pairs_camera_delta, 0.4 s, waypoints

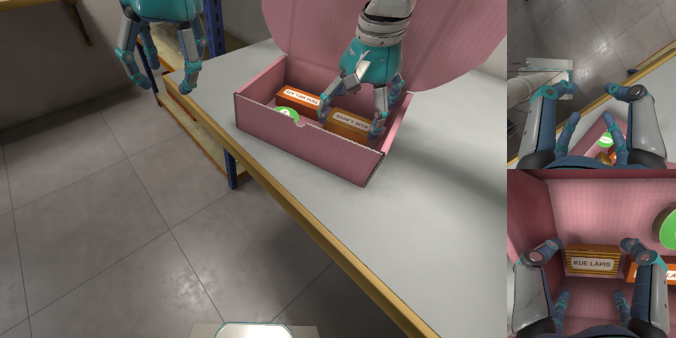R 182 -104 416, 11 59 80, -19 -78 60, 107, tips 0 -60 123, 59 0 123, 0 60 123, -60 0 123. L -116 -131 321, -20 62 76, -72 -62 32, 54, tips 0 34 123, 34 0 123, 0 -33 123, -34 0 123. Base. Head 1 51. Camera 1090, 0 -63 -78

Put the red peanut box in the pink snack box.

R: position x=+43 y=-9 z=-78 rotation rx=-0.9 ry=-2.0 rz=-2.5 grip=-1 thumb thumb_x=+0 thumb_y=+0 thumb_z=+0 index index_x=+0 index_y=+0 index_z=+0 middle middle_x=+0 middle_y=+0 middle_z=+0 ring ring_x=-1 ring_y=+0 ring_z=+0 | L: position x=+0 y=+0 z=+0 rotation rx=+0.1 ry=+0.0 rz=+0.0 grip=+1 thumb thumb_x=+0 thumb_y=+0 thumb_z=+0 index index_x=+0 index_y=+0 index_z=+0 middle middle_x=+0 middle_y=+0 middle_z=+1 ring ring_x=+0 ring_y=+0 ring_z=+0 | base forward=+0 left=+0 turn_left=+0.0
